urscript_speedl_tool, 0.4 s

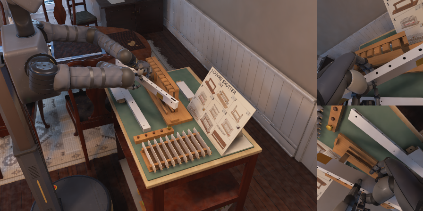R -122 958 1418, 93 7 36, -7 100 -2, 36, tips 15 11 124, 15 82 125, 7 43 74, -10 41 65, -22 39 59. L -87 945 1416, 3 100 7, -71 7 -70, 18, tips 14 -30 124, 24 -62 126, 7 -63 125, -10 -42 56, -22 -41 51. Base. Camera 1191, -1 63 78, 100 1 0

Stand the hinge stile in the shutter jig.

speedl(in_tool([0.024, -0.020, -0.164, -0.27, -0.09, -0.11]), a=5) # right
rq_move(158) # right
set_thumb([0.000, 0.000, 0.000]) # right
set_index([0.000, 0.000, 0.000]) # right
set_middle([0.000, -0.001, 0.004]) # right
set_ring([0.000, -0.002, 0.000]) # right
set_little([0.000, 0.000, 0.000]) # right
speedl(in_tool([0.000, 0.000, 0.000, 0.00, 0.00, 0.00]), a=5) # left
rq_move(246) # left
set_thumb([0.000, 0.000, 0.000]) # left
set_index([0.000, 0.000, 0.000]) # left
set_middle([0.000, 0.000, 0.000]) # left
set_ring([0.000, 0.000, 0.000]) # left
set_little([0.000, 0.000, 0.000]) # left
set_base([0.000, 0.000, 0.000])
